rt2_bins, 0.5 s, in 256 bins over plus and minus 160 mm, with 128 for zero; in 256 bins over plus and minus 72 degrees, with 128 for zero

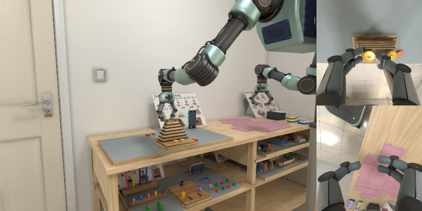R 422 -229 192, 0 0 -100, 87 50 0, 35, tips 0 -26 130, 12 26 131, -12 25 131. L 432 446 152, 0 -1 -100, 10 -99 1, 31, tips 0 25 146, 12 -23 147, -12 -23 147. Base. Camera -496 835 326, 93 -34 -10, -34 -94 -2

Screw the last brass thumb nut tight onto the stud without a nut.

0 128 128 128 128 128 128 185 128 128 128 128 128 128 128 128 128 128 128 128 129 128 233 192 128 128 128 128 128 128 128 128 128 128 128 128
